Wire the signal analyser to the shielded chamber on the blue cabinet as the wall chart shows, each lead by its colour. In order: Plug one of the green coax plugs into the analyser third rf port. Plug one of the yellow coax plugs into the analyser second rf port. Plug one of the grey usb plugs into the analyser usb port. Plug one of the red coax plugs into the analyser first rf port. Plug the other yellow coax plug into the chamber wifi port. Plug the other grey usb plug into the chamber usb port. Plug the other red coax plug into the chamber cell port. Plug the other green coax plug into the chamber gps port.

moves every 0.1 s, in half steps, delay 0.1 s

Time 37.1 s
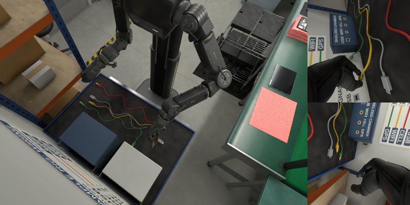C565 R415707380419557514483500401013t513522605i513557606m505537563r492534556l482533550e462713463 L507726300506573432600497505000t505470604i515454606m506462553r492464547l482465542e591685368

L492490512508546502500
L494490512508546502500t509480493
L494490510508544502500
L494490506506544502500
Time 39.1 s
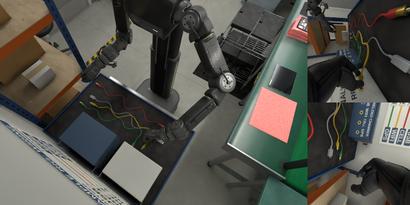C565 R415707380419557514483500401013t513522605i513557606m505537563r492534556l482533550e462713463 L497726295455566441579500439000t507471604i519455606m506462553r492464547l482465542e584679357

L492498492t506487496i495508497
L492498492t509490497i497512495
L494496492
L494496494
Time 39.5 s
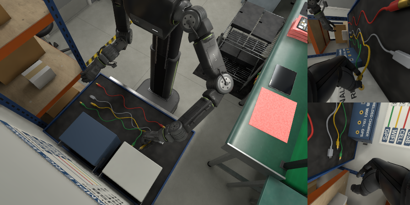C565 R415707380419557514483500401013t513522605i513557606m505537563r492534556l482533550e462713463 L495726293454566441579500439000t505471603i513454606m506462553r492464547l482465542e582679356

L494498496t507486496
L494498498
L496498498t504485496
L496498498
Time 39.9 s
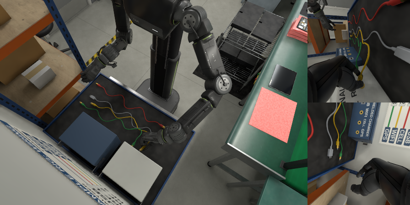C565 R415707380419557514483500401013t513522605i513557606m505537563r492534556l482533550e462713463 L494726292455567441579500439001t507472604i514454606m506462553r492464547l482465542e580680355

L496498496t503486496i503515494
L496498496
L496498498
L496498498t508490497i499508496
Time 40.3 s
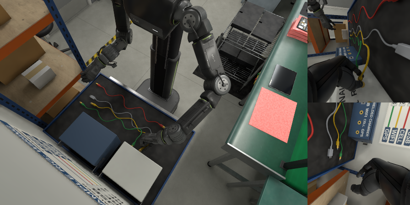C565 R415707380419557514483500401013t513522605i513557606m505537563r492534556l482533550e462713463 L494726291455566441579500439000t507464602i517464603m506462553r492464547l482465542e579680355

L496498498t506495499i499503499
L496498496
L496498498
L496498498t506494498i501506497
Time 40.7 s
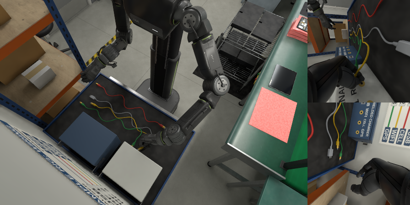C565 R415707380419557514483500401013t513522605i513557606m505537563r492534556l482533550e462713463 L493726290455566441579500439000t508462602i516465603m506462553r492464547l482465542e578680354

L494498498t506491497i501508496
L494498496t507488495i502510494
L494498496
L496498496t507486495i502510494
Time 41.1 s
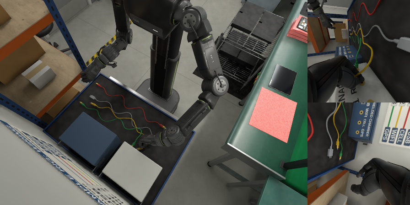C565 R415707380419557514483500401013t513522605i513557606m505537563r492534556l482533550e462713463 L492726289454566441579500439000t507461601i516467601m506462552r492464547l482465542e576681354

L494496494t507487496i502509495
L492496494t507485494i502511493
L500498504t508482492i503514491
Lt508481491i503515490
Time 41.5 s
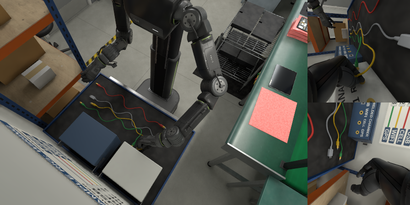C565 R415707380419557514483500401013t513522605i513557606m505537563r492534556l482533550e462713463 L492725288454566441579500439000t507460602i516469600m506462551r492464547l482465542e576681353

Li503513491
hold
hold
hold
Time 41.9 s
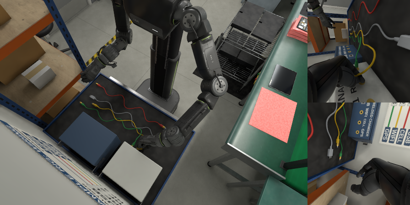C565 R415707380419557514483500401013t513522605i513557606m505537563r492534556l482533550e462713463 L492726288454566441579500439000t508459601i517471599m506462552r492464547l482465542e576681354

Lt507488495i502507496
Lt506489496i501506497
hold
Li502508495
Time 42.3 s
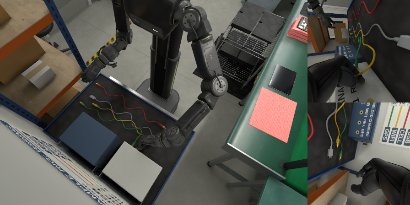C565 R415707380419557514483500401013t513522605i513557606m505537563r492534556l482533550e462713463 L492726288455566441579500439000t507459601i516469601m506462552r492464547l482465542e576681354

hold
L504498510500498500500
L516496530500490498500
L530496546500480498500
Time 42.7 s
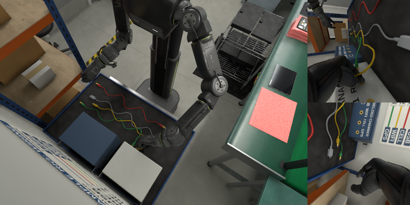C565 R415707380419557514483500401013t513522605i513557606m505537563r492534556l482533550e462713463 L492726289455566440580500440000t507459602i516470600m506462552r492464547l482465542e579680354

L538496550498470500500
L540496540498462500500t507486494i502509494
L536498526500458500500t508483492i503512492
L528498514500458502500t508481491i503514491
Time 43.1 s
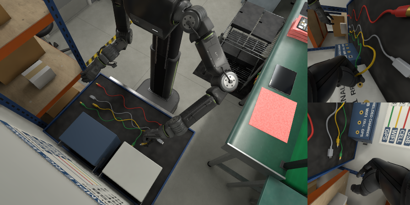C565 R415707380419557514483500401013t513522605i513557606m505537563r492534556l482533550e462713463 L500725296469567432590498457000t507459601i516471600m506462552r492464547l482465542e591674358

L524498508500458502500
L524498504500456502500t508483491i503513491
L530498502500454502500t507483492
L534498498498452500500t508482491i503513490
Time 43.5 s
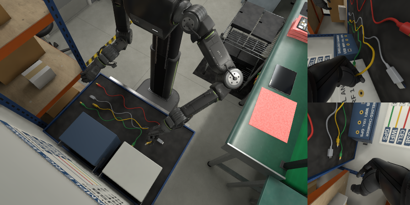C565 R415707380419557514483500401013t513522605i513557606m505537563r492534556l482533550e462713463 L505726296486567427598500481000t508458601i517472600m506462552r492464547l482465542e593679365

L534498498498452500500i503512491
L534500498498452500500
L532500498498452500500
L532500498500452498500
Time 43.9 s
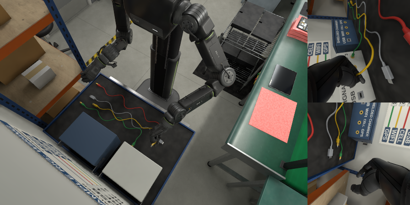C565 R415707380419557514483500401013t513522605i513557606m505537563r492534556l482533550e462713463 L511725296506566426600501509000t508457601i517473598m506462552r492464547l482465542e589691375

L532500500500454498500
L530508500500458498500
L524530502500466498500
L516548502500474498500
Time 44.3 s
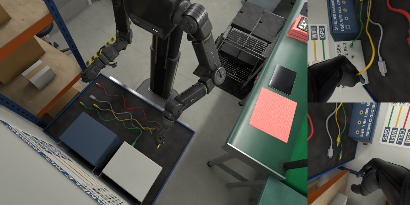C565 R415707380419557514483500401013t513522605i513557606m505537563r492534556l482533550e462713463 L517726295526566430594500534000t508457601i517473598m506462552r492464547l482465542e583700383

L506552502
L502542502
L500526504t507484492i502510493
L500512504t507490496i501504498
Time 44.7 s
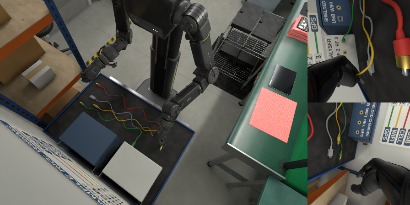C565 R415707380419557514483500401013t513522605i513557606m505537563r492534556l482533550e462713463 L519735295532566432591500542000t508457600i517473598m506462552r492464547l482465542e578703386

hold
hold
Li502508495
hold
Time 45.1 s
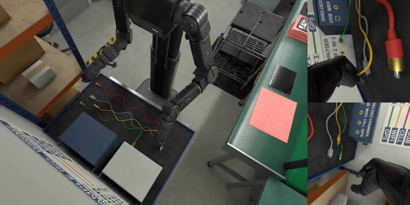C565 R415707380419557514483500401013t513522605i513557606m505537563r492534556l482533550e462713463 L519736295532566432591500542000t508458601i516470600m506462552r492464547l482465542e578703387

hold
L500498502506500504500
L500496502514498510500t506496499i500499500m500500501r500500501l500500501
L500496502520498512500t505516504i497478507m500502503r500500503l501501504
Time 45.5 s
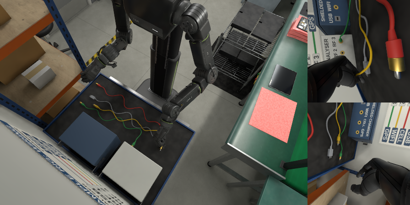C565 R415707380419557514483500401013t513522605i513557606m505537563r492534556l482533550e462713463 L519736295531568434591500542000t508458601i517471600m506462552r492464547l482465542e579703386

L500496500524500512500t503535504i495460507m500502507r500502507l501503505
L500496500524500512500t504539503i496458506m500501505r500501504l500501503
L502496500524500512500t505530501i498467501m500500504l500500502
L502494500524500512500t502513499m500499504r500500502l500500501
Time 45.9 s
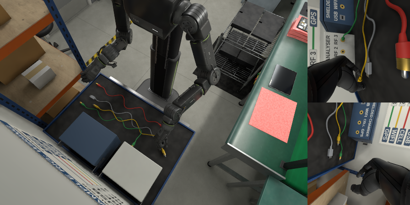C565 R415707380419557514483500401013t513522605i513557606m505537563r492534556l482533550e462713463 L519736295526579444590500543030t511490605i512433607m506464558r492466552l482467547e581700381

L502494500522500512500t501504499l500500501
L500496500522500512500l500500501
L500494500522500512500r500500501l500500501
L500492502r500500501l500500501
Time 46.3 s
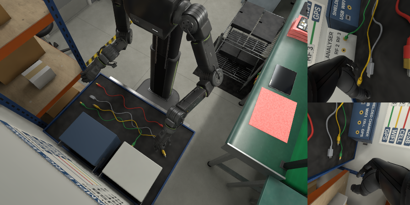C565 R415707380419557514483500401013t513522605i513557606m505537563r492534556l482533550e462713463 L519736295521588456590500543042t513498604i512424606m506463562r492466554l482467548e582697376

L498486506l500500501
L496476508498500500500
L496470512492500496500l501500501
L494462514484500492500
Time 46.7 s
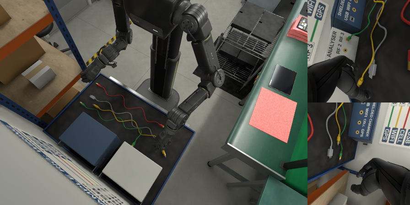C565 R415707380419557514483500401013t513522605i513557606m505537563r492534556l482533550e462713463 L519733295519590460590501543042t513498604i512423606m506463562r492466555l482467549e583696376

L492460516476500488500
L492462518470500484500
L492466516468500484500
L494474514468500484500
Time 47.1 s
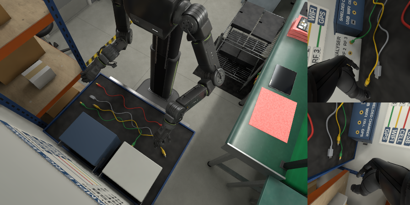C565 R415707380419557514483500401013t513522605i513557606m505537563r492534556l482533550e462713463 L518726297525581447590500543042t513498604i512423606m506463562r492466555l482467550e583698379

L496482512470500486500
L496490508476500488500
L498496506482500490500
hold
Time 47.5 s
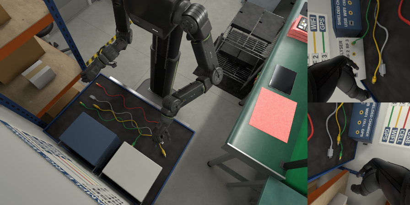C565 R415707380419557514483500401013t513522605i513557606m505537563r492534556l482533550e462713463 L518723298531569434590501543042t513498604i512423606m506463562r492466555l482467550e582700383

hold
hold
hold
L504506488t500494501i500504500
L508514474t500488501i500509500
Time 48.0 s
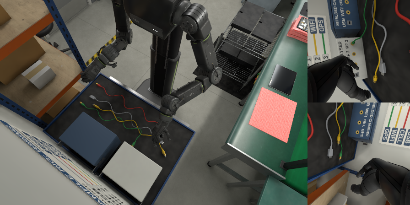C565 R415707380419557514483500401013t513522605i513557606m505537563r492534556l482533550e462713463 L518723298532566432590500543042t513498604i512424606m506463562r492466555l482467550e582700383

L512518464t500488500i500510500
L512518462500498500500i500510500
L510514470t500493500i500511500
L506510478t500493500i500506500
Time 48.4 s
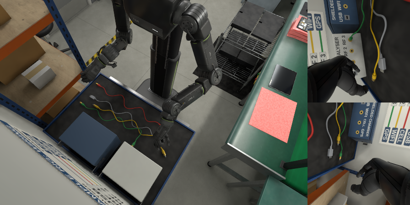C565 R415707380419557514483500401013t513522605i513557606m505537563r492534556l482533550e462713463 L519727292532566433590500543023t513485605i512436606m506463562r492466555l482467550e581699380

L504506488t500498500i500505500
Lt500499500
Lt500495499i501509498
Lt500498500i500501500
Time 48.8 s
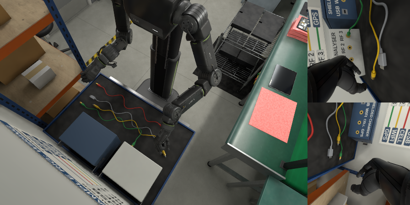C565 R415707380419557514483500401013t513522605i513557606m505537563r492534556l482533550e462713463 L520728289533566433590500544016t513481605i512443606m506463562r492466555l482467550e580699379

Lt500499500i500499500
hold
hold
L498516502504498502500
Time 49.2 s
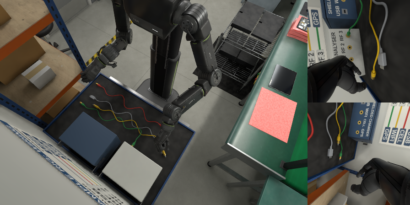C565 R415707380419557514483500401013t513522605i513557606m505537563r492534556l482533550e462713463 L520728289533566433590500544013t513479605i513444605m506463562r492466555l482467550e580699379

L498534500510496504500
L498544500510496504500
L498540500506498504500
L500532502
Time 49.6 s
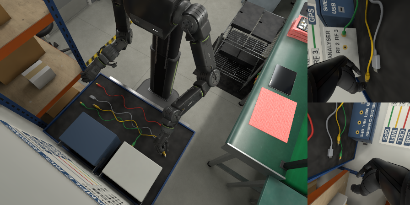C565 R415707380419557514483500401013t513522605i513557606m505537563r492534556l482533550e462713463 L520735289532570437589500545013t513479605i513443605m506463562r492466555l482467550e578700379

L500522502
hold
hold
hold
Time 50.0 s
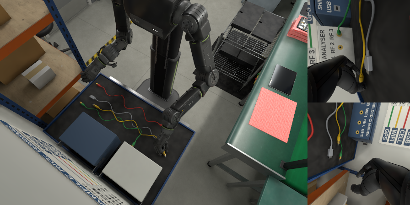C565 R415707380419557514483500401013t513522605i513557606m505537563r492534556l482533550e462713463 L520738289532571437589500545013t512479604i513443605m506463562r492466555l482467550e577701380

Lt501497500i500503500
L500500502t500495500i500505500
hold
Lt501495500i501506500
Lt501495500i501507500
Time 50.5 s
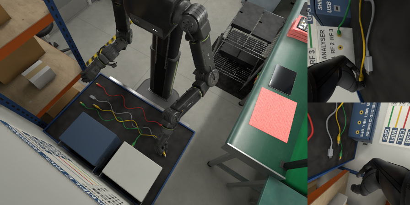C565 R415707380419557514483500401013t513522605i513557606m505537563r492534556l482533550e462713463 L520738288532571437589500545007t512474605i513446606m506463562r492466555l482467550e577701380

Lt500495500i501508500
Lt500495500i501509499
Lt500496499i501509498
Lt502489496i503515494m500500498r500500498l500500499
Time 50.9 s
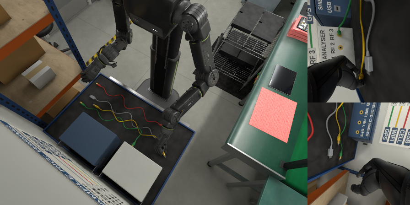C565 R415707380419557514483500401013t513522605i513557606m505537563r492534556l482533550e462713463 L520738288532571437589501545003t512471605i513449607m506463562r492466555l482467550e577701380

Lt502482492i504522490m500500497l500500498
L502500504502500500500t502481492i504522490r500500498
L502488504502504500500t502481492i504523490m500500497r500500498l500500498
L502474504502512500500r500500498l501500498
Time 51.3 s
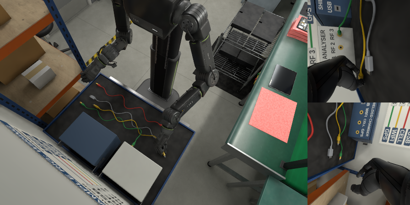C565 R415707380419557514483500401013t513522605i513557606m505537563r492534556l482533550e462713463 L520737289531571437589500545001t512470604i514451606m506463559r492466553l482467548e578701380

L498458506500522500500t502484494i503519492m500500497r500500498
L494452510500530500500t502489497i502513496r500500498l500500498
L486460518504538500500t502487496i503515495m500500498r500500498
L478474524506542500500t502485494i503517493m500500498r500500498l500500498
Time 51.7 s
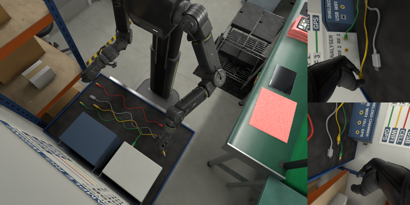C565 R415707380419557514483500401013t513522605i513557606m505537563r492534556l482533550e462713463 L519731290521571433595500530002t513471604i514451606m506463556r492466550l482467545e586693375

L474482526508542500500t502482493i503519492m500500498r500500498
L474484526508542500500t502480492i503520491m500500498l500499498
L474484528508542500500i504521491m500499498r499499498
L474484528508544500500
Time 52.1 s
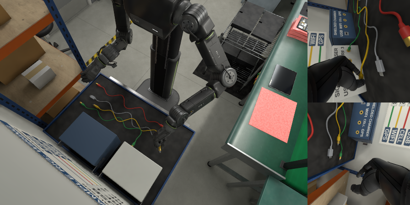C565 R415707380419557514483500401013t513522605i513557606m505537563r492534556l482533550e462713463 L514728294504574433600498505001t512471604i514452606m506462553r492466548l482466543e593682367

L474486528508544500500t503480492l500499499
L474486526508544500500
L474484526508542500500
L476484524508542502500r500499500
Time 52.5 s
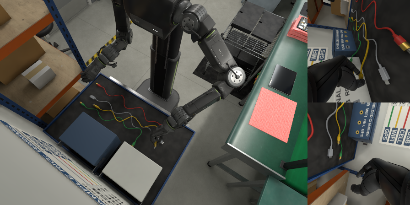C565 R415707380419557514483500401013t513522605i513557606m505537563r492534556l482533550e462713463 L509726299488577438598498478002t513471604i513452606m506462553r491465547l482465542e595672360

L474486524508542502500
L472488520506542502500
L468492506498540504500
L468498488490538508500
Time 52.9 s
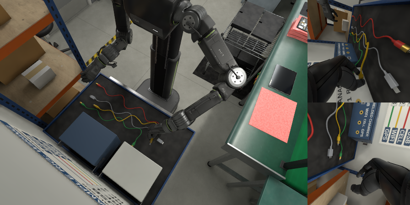C565 R415707380419557514483500401013t513522605i513557606m505537563r492534556l482533550e462713463 L504724302472579445589500455002t513471604i513452606m506462553r491464547l482465542e592671357

L470502478484530512500
L476506472484522512500
L482506478486516510500t502486495i503515494
L488504484488510506500t502491497i502510496
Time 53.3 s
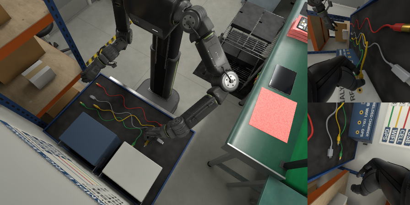C565 R415707380419557514483500401013t513522605i513557606m505537563r492534556l482533550e462713463 L498725297458572444581501441002t513471604i514451606m506462553r491464547l482465542e586677357

L492502492492506504500
L496500496
Lt501490497i501511497
L500498502498500500500
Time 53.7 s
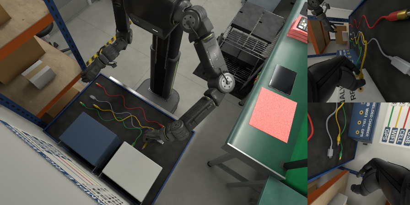C565 R415707380419557514483500401013t513522605i513557606m505537563r492534556l482533550e462713463 L497726296455569443579501439002t514471604i514451606m506462553r491464547l482465542e584679357

hold
hold
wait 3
L496498500498500500500t501487496i502514495
L494498498496500502500
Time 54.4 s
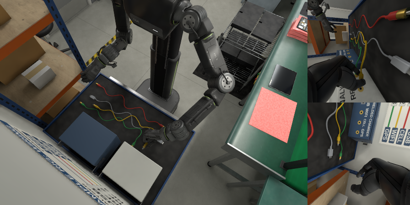C565 R415707380419557514483500401013t513522605i513557606m505537563r492534556l482533550e462713463 L497726295455569442579500439002t513471604i513451606m506462553r491464547l482465542e584679357

L492498496494500502500t501486496
L492498494
L492498492
L492498492
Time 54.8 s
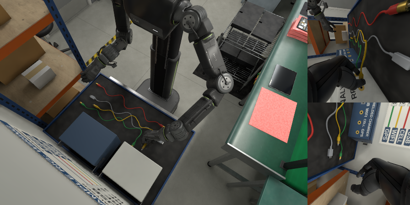C565 R415707380419557514483500401013t513522605i513557606m505537563r492534556l482533550e462713463 L496726294455567441579500439002t513471605i513451606m506462553r491464547l482465542e583680357

L492498492
L492498492
L494496492
L494496496
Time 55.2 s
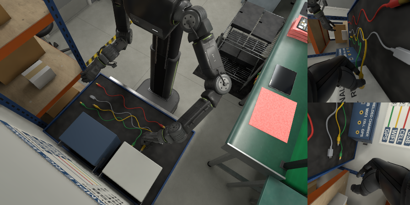C565 R415707380419557514483500401013t513522605i513557606m505537563r492534556l482533550e462713463 L495726292455567441579500439002t513471605i513451606m506462553r491464547l482465542e580681356

L496498498
L496498498
L498498498
L496498498
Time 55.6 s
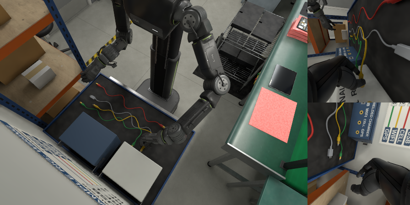C565 R415707380419557514483500401013t513522605i513557606m505537563r492534556l482533550e462713463 L494726291455567441579500439002t513471605i513451606m506462553r491464547l482465542e579681355

L496498498
L496498498
L496498498
Lt500485495i503516494
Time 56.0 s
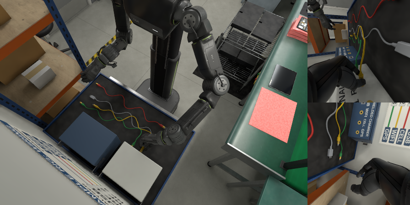C565 R415707380419557514483500401013t513522605i513557606m505537563r492534556l482533550e462713463 L494726290455567441579500439002t514471605i513451606m506462553r491464547l482465542e578681355

L496498498t500483493i503519492
L498498502t500479491i504522490
Lt501478491i501523489
Lt501478491
